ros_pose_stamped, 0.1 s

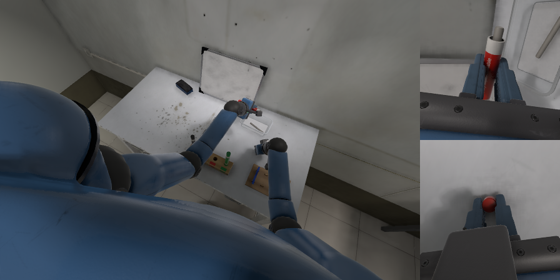R 563 -58 772, 32 19 -93, 52 -85 1, 19. L 729 52 886, 72 -34 -61, -62 9 -78, 19. Base. Camera 91 26 1604, 45 20 -87, 40 -92 0
right_pose: {position: {x: 0.5632, y: -0.0582, z: 0.7719}, orientation: {x: -0.945, y: -0.268, z: -0.183, w: 0.048}}
right_gripper: {position: 0.0188}
left_pose: {position: {x: 0.7288, y: 0.0519, z: 0.8863}, orientation: {x: -0.549, y: 0.711, z: -0.392, w: 0.201}}
left_gripper: {position: 0.0186}
base: {forward: 0.0000, left: 0.0000, turn_left: 0.000}

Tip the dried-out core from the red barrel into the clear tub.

right_pose: {position: {x: 0.5632, y: -0.0582, z: 0.7706}, orientation: {x: -0.945, y: -0.268, z: -0.183, w: 0.048}}
right_gripper: {position: 0.0338}
left_pose: {position: {x: 0.7291, y: 0.0517, z: 0.8860}, orientation: {x: -0.548, y: 0.710, z: -0.392, w: 0.203}}
left_gripper: {position: 0.0000}
